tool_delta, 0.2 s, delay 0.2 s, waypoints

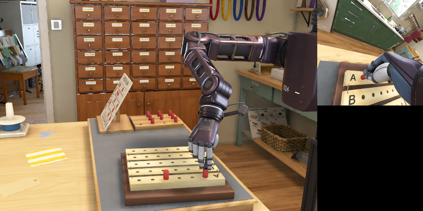R 128 371 777, -1 100 -1, -41 -1 -91, 0, tips 12 36 104, 21 40 105, 5 42 104, -9 34 51, -18 33 46. Base. Camera 480, 0 27 96, 100 -2 0

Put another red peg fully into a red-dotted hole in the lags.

R500500490501500500500t502507497i499497499m501499500r500500500l500500500 B500500500
